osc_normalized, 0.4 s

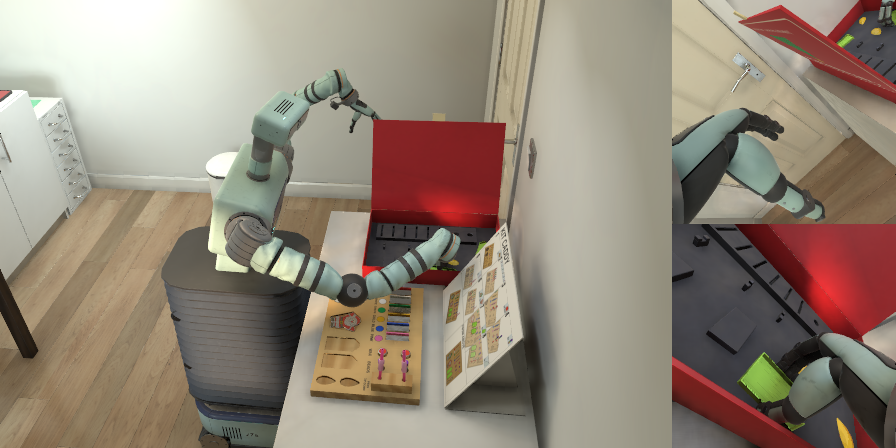R 631 -15 16, 1 0 -100, 15 99 0, 41, tips 13 9 104, 18 63 105, 3 63 105. L 361 434 246, 0 0 -100, -100 0 0, 81, tips 13 11 103, 18 -89 104, 4 -89 105. Base. Camera 552 -1489 1266, -13 80 -59, 99 13 -4

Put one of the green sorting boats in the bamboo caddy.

[0.000, 0.002, 0.096, 0.000, 0.000, 0.000, 0.35, 0.000, 0.000, 0.000, 0.000, 0.000, 0.000, 0.000, 0.000, 0.000, 0.000, 0.000, 0.000, 0.000, 0.000, 0.000, -1.00, 0.000, 0.000, 0.000, 0.000, 0.000, 0.000, 0.000, 0.000, 0.000, 0.000, 0.000, 0.000]
